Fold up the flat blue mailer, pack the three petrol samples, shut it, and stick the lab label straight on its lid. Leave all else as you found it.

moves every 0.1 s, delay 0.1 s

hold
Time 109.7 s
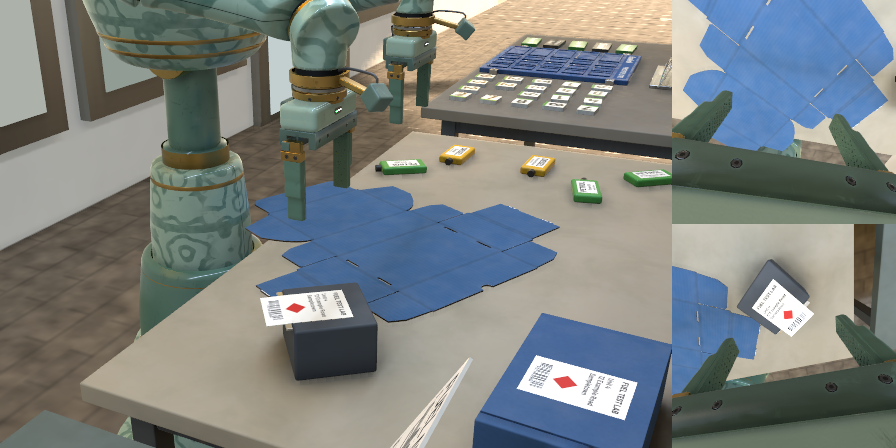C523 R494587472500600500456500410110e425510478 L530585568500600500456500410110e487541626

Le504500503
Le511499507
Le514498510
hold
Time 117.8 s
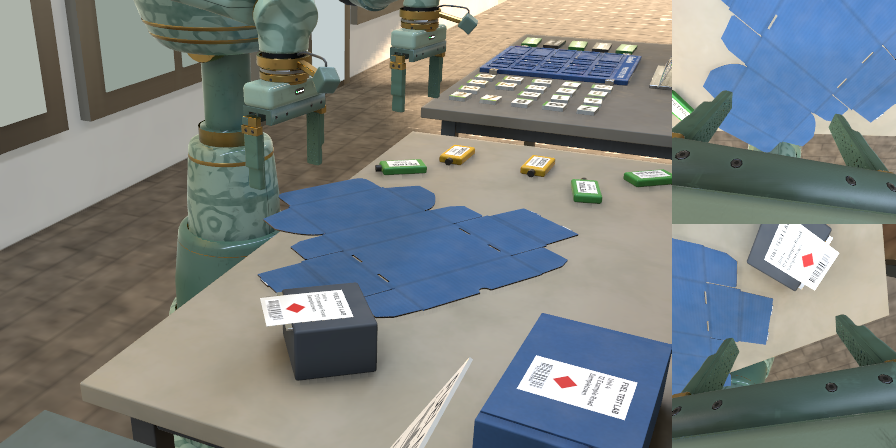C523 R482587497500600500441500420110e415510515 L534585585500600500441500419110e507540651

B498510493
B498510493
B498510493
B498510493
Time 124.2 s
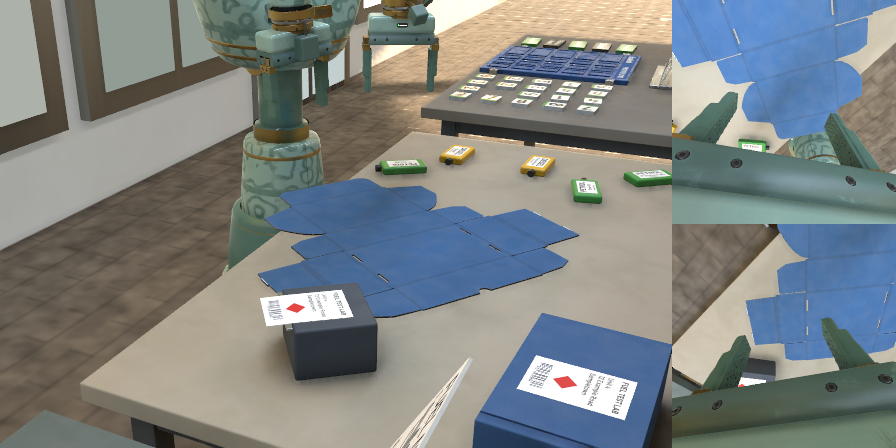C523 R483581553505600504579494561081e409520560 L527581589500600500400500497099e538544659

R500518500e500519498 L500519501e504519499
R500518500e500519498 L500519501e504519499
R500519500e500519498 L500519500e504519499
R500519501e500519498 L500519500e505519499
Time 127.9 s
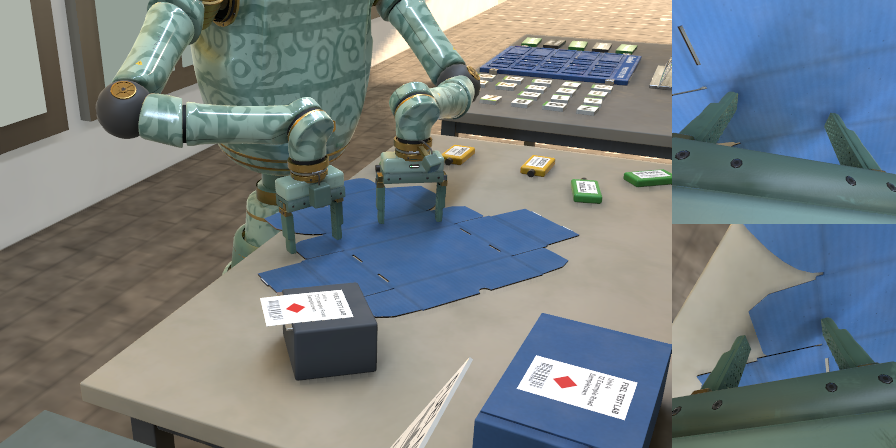C523 R489643561505600503587494550081e414580554 L534643589500600501400500492099e562594655

R500503500 L500503501
R500503500 L500503501
R500503501 L500503500
R500503501 L500503500
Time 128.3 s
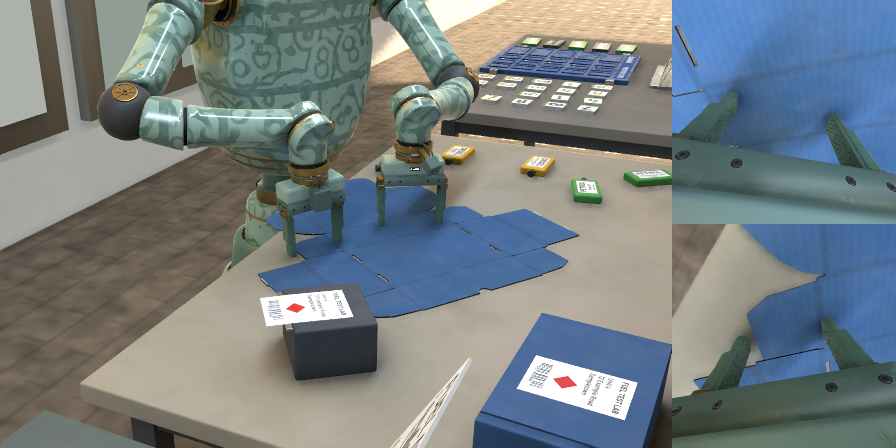C523 R489644561505600503587494550081e414580555 L534644589500600500400500491099e562595656

R500503501
hold
hold
R501502502 L500505500
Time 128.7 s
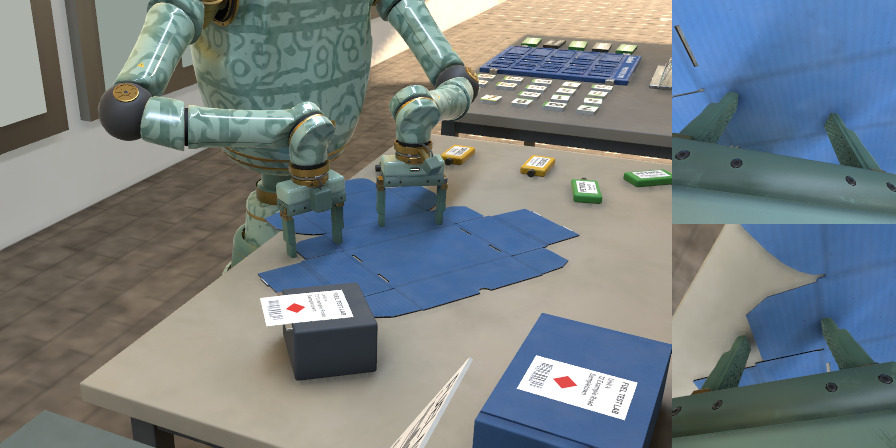C523 R489645561505600502587495550081e415581555 L534644589500600500400500491099e562595656

R503502503
R507502505 L500506500
R510501507501501499497
R509500505
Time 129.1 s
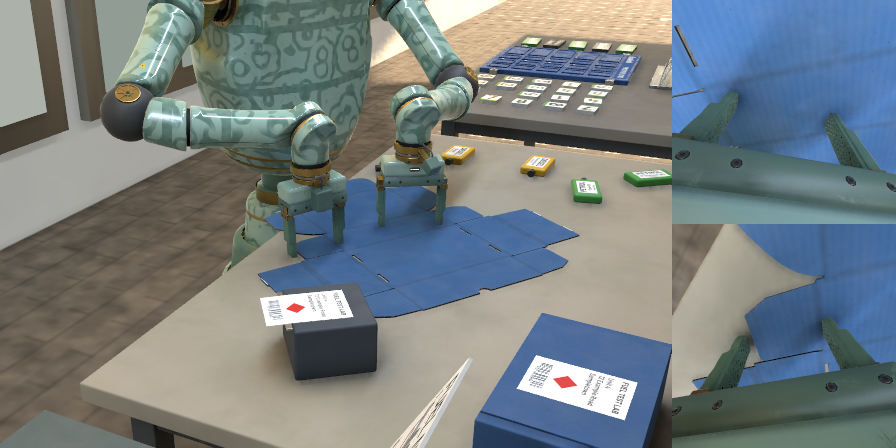C523 R489645562504600502587496550082e416581555 L534644589500600500400500491099e562595656

R506497503
R506492503
R507487504
R508483505 L499506500
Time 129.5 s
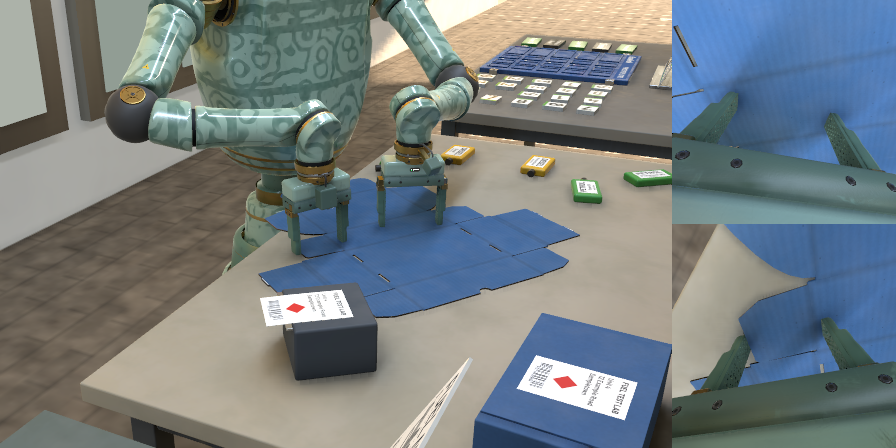C523 R491644563504600502587496549081e418581554 L534644589500600500400500491098e562595656

R510481505
R512480507
R511482507
R495493498503499496500
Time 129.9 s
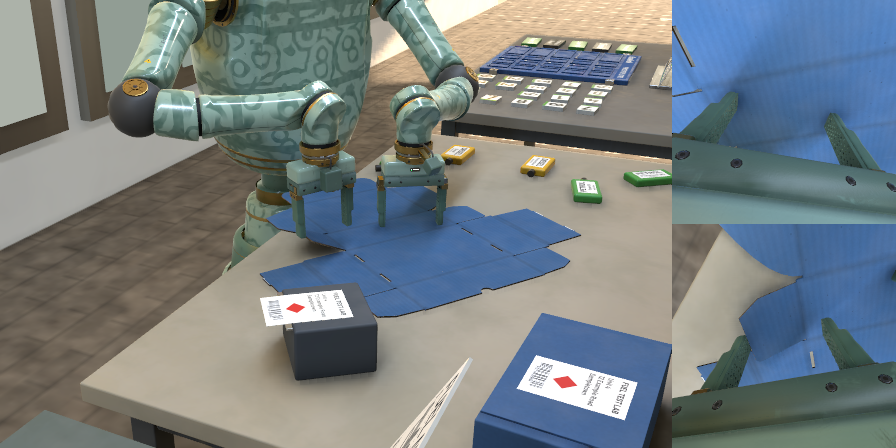C523 R493635564504600502587496549081e420578552 L534644589500600500400500491098e562595656

R478507488504499494500
R480519488503500495500
R493526495501500497500
R504521501501500498500
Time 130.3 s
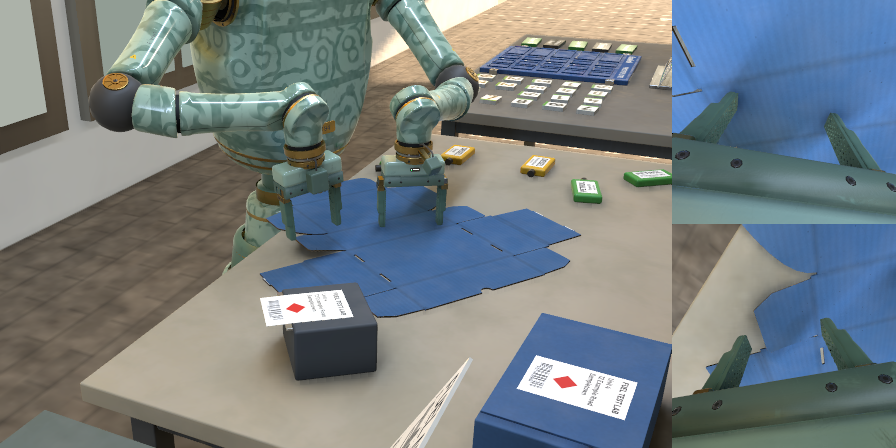C523 R488638561509599506586489549079e412577554 L534644589500600500400500491099e562595656

R509511505501500498500
R511504506501500498500
R511500506501500497500
R509495504503500494500
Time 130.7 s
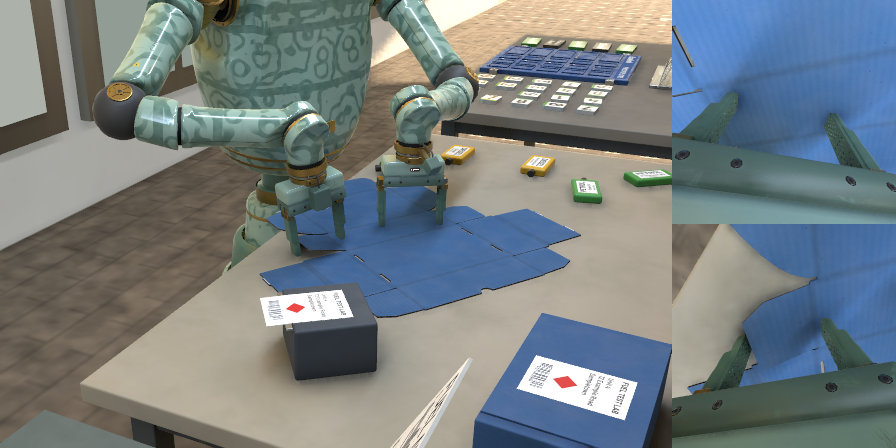C523 R491644563512599507586486549079e413581555 L534644589500600500400500491099e562595656

R507490503506500491496
R508483505507500488500
R512478508508500486486
R516477510507500488500
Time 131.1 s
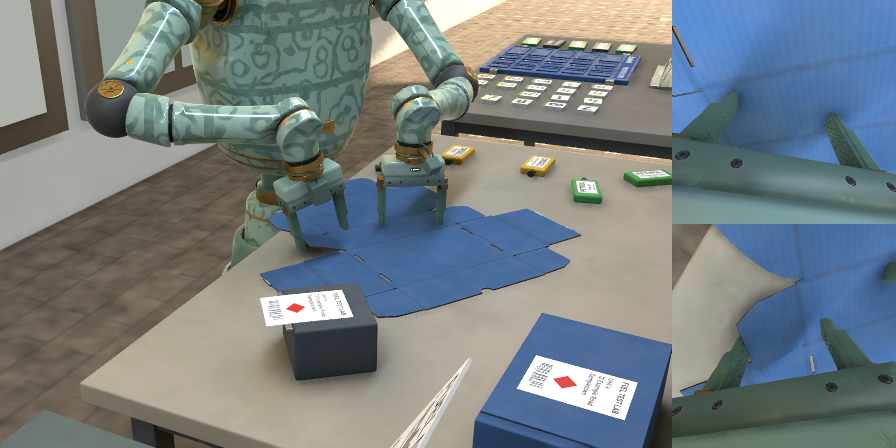C523 R493639564523596513584474547078e409579556 L534644589500600500400500491098e562595656

R516481509505499494492
R510495506505499508500
R503509504506498521484
R500514504507497526500
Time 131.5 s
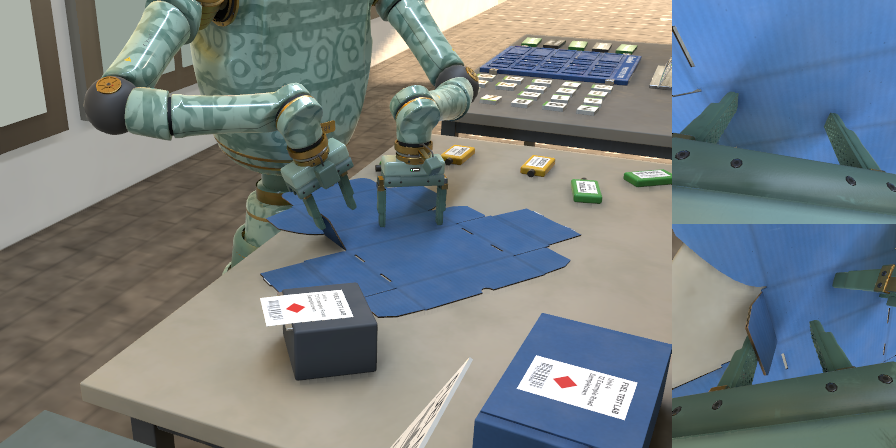C523 R499633568528594522582465545057e412578555 L534644589500600499400500491098e562595656

R498513504508496526479
R497510503511495526500
R497507502512495523480 L499504501
R498504501507497514500 L499496501
